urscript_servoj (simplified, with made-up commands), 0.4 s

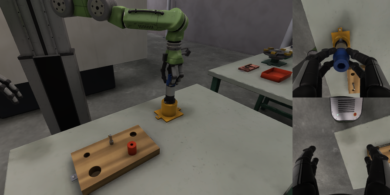R joints -21 -42 81 69 51 -136 -17, 381 -79 239, 0 0 -100, 0 100 0, 126, tips 18 -74 147, 18 74 147, -18 74 147, -18 -74 147. L joints 57 -7 80 14 34 -106 165, 330 579 187, 0 0 -100, 99 14 0, 22, tips 19 19 146, 18 -19 146, -18 -19 146, -18 20 146. Torso joints 824. Base. Camera 932 268 497, -82 26 -51, 30 95 -1
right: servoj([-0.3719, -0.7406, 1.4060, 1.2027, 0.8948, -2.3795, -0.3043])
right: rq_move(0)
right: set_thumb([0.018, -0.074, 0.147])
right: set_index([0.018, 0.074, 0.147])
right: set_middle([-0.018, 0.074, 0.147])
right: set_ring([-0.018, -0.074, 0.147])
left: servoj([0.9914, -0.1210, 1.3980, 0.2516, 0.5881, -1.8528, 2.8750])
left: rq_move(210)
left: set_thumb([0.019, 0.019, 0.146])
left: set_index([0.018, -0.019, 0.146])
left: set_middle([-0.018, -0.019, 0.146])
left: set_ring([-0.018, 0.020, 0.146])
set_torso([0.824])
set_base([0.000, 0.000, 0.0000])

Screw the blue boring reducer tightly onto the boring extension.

left: servoj([0.9904, -0.1188, 1.3889, 0.2587, 0.5882, -1.8536, 2.8157])
left: rq_move(240)
left: set_thumb([0.019, 0.005, 0.141])
left: set_index([0.019, -0.001, 0.139])
left: set_middle([-0.017, 0.000, 0.138])
left: set_ring([-0.017, 0.000, 0.138])
set_base([0.000, 0.000, -0.0001])
